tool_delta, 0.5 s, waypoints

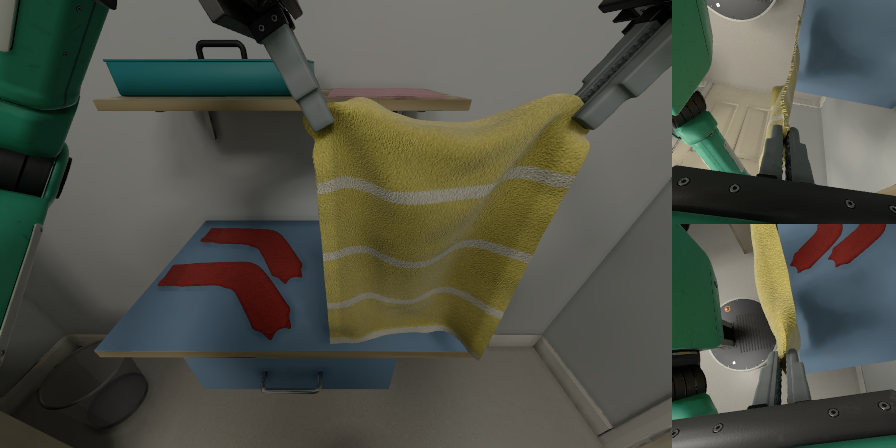R 219 30 227, -47 88 0, 0 0 100, 7. L -16 33 230, 47 88 -1, 0 1 100, 4. Base. Head 0 33. Camera 1285, 0 55 84, 100 0 0

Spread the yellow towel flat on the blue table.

R500500500500500500499 L500500500500500500496 B500500500 E497504
